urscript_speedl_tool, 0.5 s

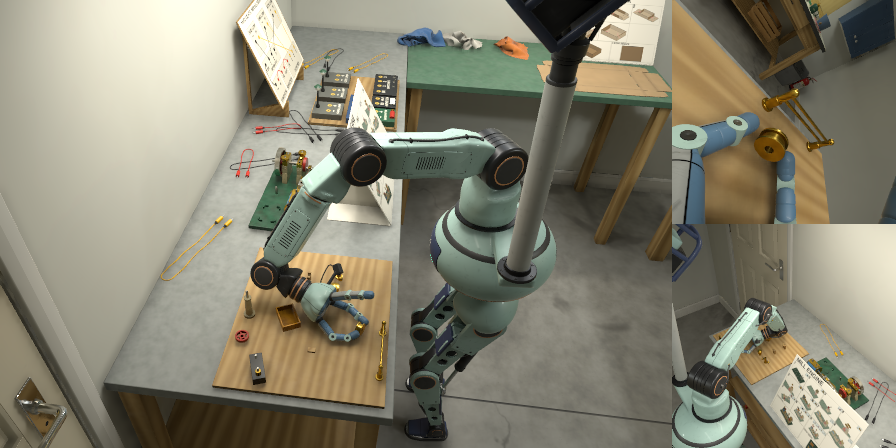R 83 958 766, 86 27 -42, -25 -49 -83, 96, tips 0 -34 146, 98 56 127, -17 12 141. Base. Camera 1853, 2 65 76, 100 -3 0

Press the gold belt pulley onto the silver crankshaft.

speedl(in_tool([0.000, 0.001, 0.000, 0.00, 0.00, 0.00]), a=5)
rq_move(64)
set_thumb([0.000, 0.004, 0.007])
set_index([0.000, 0.000, 0.000])
set_middle([-0.012, 0.008, 0.002])
set_base([0.000, 0.000, 0.000])
